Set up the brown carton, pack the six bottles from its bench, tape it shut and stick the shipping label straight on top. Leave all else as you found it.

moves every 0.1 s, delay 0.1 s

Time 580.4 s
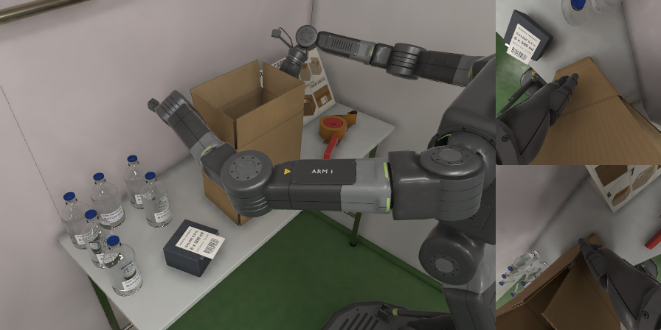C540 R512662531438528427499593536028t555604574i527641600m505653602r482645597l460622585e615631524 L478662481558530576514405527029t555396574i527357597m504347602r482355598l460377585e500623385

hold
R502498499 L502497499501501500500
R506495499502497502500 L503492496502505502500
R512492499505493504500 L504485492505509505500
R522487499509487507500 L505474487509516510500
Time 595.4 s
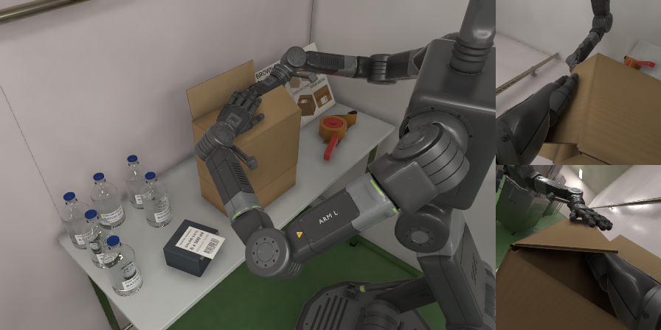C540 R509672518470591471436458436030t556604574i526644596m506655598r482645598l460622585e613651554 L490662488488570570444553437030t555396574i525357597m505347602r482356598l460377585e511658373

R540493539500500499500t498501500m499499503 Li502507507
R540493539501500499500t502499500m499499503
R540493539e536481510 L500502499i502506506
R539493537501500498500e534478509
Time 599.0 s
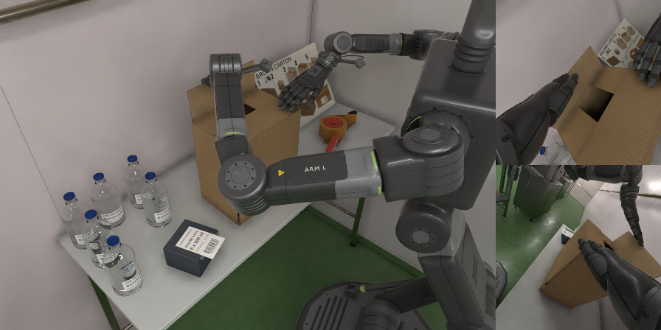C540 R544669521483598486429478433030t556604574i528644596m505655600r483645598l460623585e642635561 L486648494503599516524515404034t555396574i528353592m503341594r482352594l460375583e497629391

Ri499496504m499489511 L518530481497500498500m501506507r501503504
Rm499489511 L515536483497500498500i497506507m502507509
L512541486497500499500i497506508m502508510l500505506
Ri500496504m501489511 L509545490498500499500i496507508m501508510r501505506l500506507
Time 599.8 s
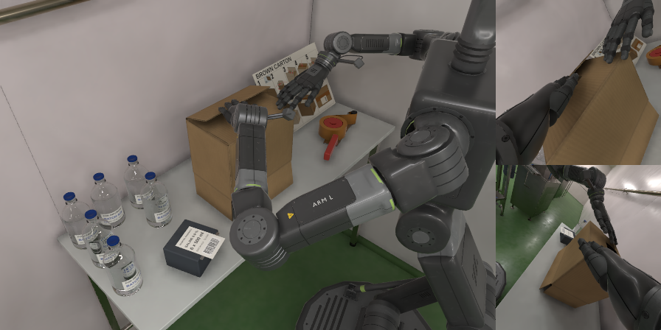C540 R543669522483598486427478435028t556604574i526639600m498654600r480644598l460623585e642635561 L496669485494594533520534408027t555396574i530362602m505347603r482356599l460380588e505648370

Ri500503497m507488512r504496504 L502527497504498502500i493500500m500509508l500498498
Ri500502498m508487513r504496505 L502523496501498501500i493499498m500509509l500498498
Rm508487513 L501519496499499499500i496502502m500505505l500498498
Ri500501499m509487513r501497504 Li497503502r500502502
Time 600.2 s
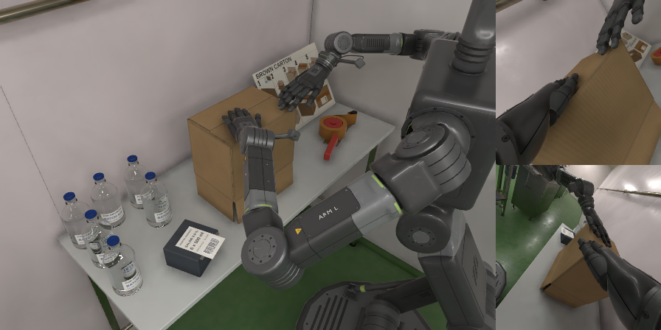C540 R544669522483598486428478434030t556604574i527643597m502654601r484644598l460623585e642635561 L497674485490590543519544412029t555396574i525357598m505347603r482356599l460378586e509653366

Rr500497503 Lr500502502
Rm508486513r499497503 L497514498494499498500t501500500i498504503m500506506r500502502
Rr498497503 Li498504503
Rm507486514 L498513498t499500501i499504502
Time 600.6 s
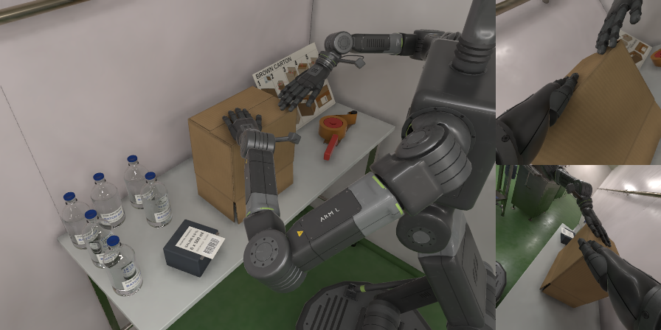C540 R544669522483598486428478434030t556604574i527643597m504654601r485644598l460623585e642635561 L497674484490589543519545413029t557396574i525357597m505347602r482355598l460378585e510654365

R502507500m507486514r497498503 Lt499500501
R505501500502499496500m507485514r496498503 Li499504502
R510492499m507485514r496498502 Li500503502r501502502
R516483496504496498500r498494506 Lt498500502i500501500
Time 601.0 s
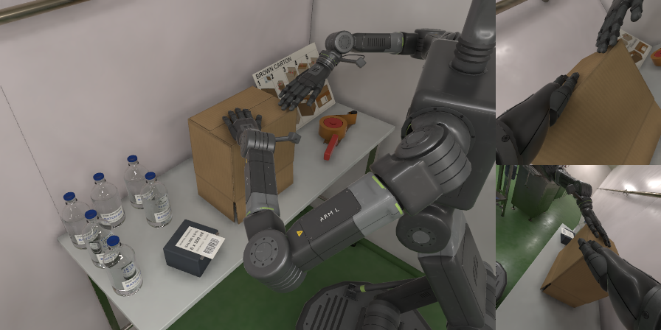C540 R546667521484598486428479434028t556604574i527643596m508650606r482642601l460623585e644633561 L497675484490590543520544412030t557396573i525357595m505346601r483355597l460378585e509654365

R522477493506492499500r501499500 Li501500500m499507507
R524485487510485499500m502492506r501505494 Lt499501502i501504505r500503503
R522498481515478498500m495509492r501508491 Lt497500502
R518510478517472497500m494513489 Lt498500502i501504506m499507508r500503504
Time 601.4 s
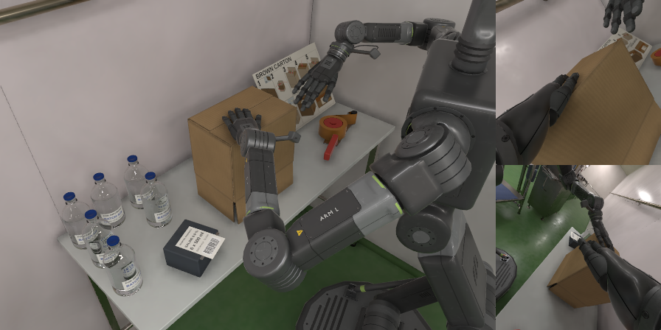C540 R556662517486599497443489419023t556604574i527643596m510641613r483641603l460623585e646628562 L497674484490590542520543412030t556396574i525357596m505346601r483355597l460377585e509654366

R515516480517469496500m494512489 Li501502503r500503504
R512520484515467496500 Li501503504
R510522490514466496500r500499500e468518498 Lt499501502i502505506
R508525497512464495500m500501499r499503496e471515498 Lt499501502m498508508
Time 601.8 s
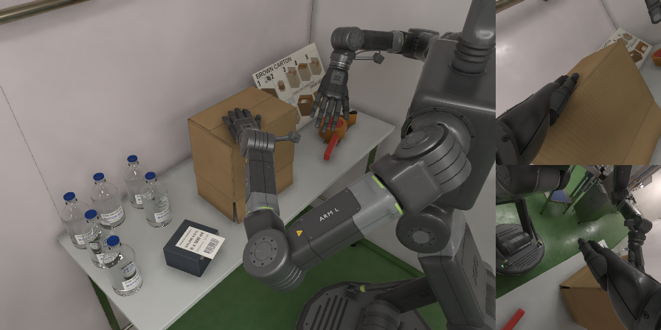C540 R562670510488598514486512402029t556604574i527643596m504653603r483641602l460623585e634636562 L497674484490590542520544412030t556396574i526356596m505346601r483355597l460377585e509654366

R506526505509464494500e475514497 Lt498501502m498508508
R506529516506464494500
R506532524504464494500
R507535534502464493500r500503496 Lr499504504
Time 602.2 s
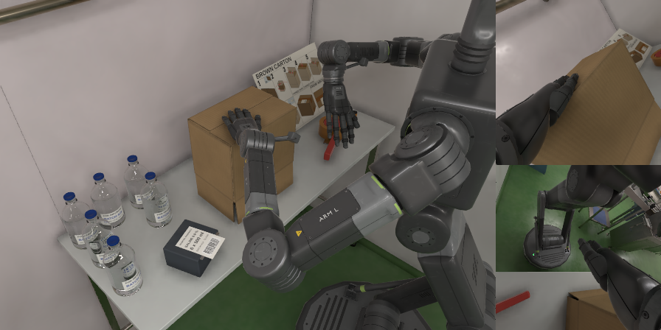C540 R565682516487598517538521410030t556604574i527643596m504654602r482642601l460623585e626641560 L497674485490590543520544412030t554396575i526357597m505347602r483355597l460377585e509654365

R507537541501465493500
R509539547499465492500r500499500e497499500 Lt500501501m497507508
R511540551496466491500r500503496e496495502 Lt501501501i502505505
R513538552495470491500e494490504
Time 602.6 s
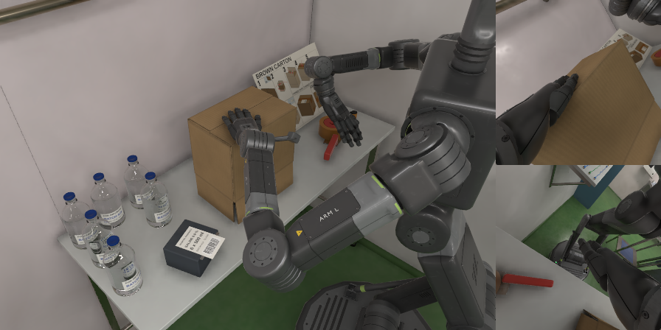C540 R570698535491599509579513440030t556604574i527643596m504654602r483640603l460623585e624641560 L497674485490590543520544412030t554396574i526357597m505346602r483355598l460377585e509653365

R513536550495473492500e493492503 Lt502501501r499503503
R511528540496479494500e492493502 Li502504505m497508508
R508520527497486495500e493496501 Lr498503503
R503510514499493497500 Lm497508507
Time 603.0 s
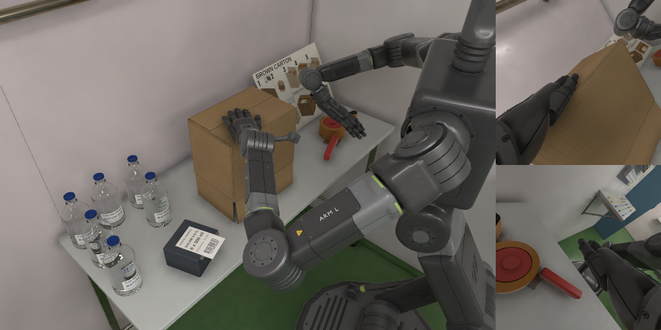C540 R575710551499600500595501468030t556604574i527643596m504654602r483642601l460623585e621639561 L497674485490590543520544412030t555396574i527356597m505347602r483355597l460377585e510654365

Lt501500501i502504504m497507506
Lm497507507r499503504
Lt499500501m497508508
R499500500 Lt499501501
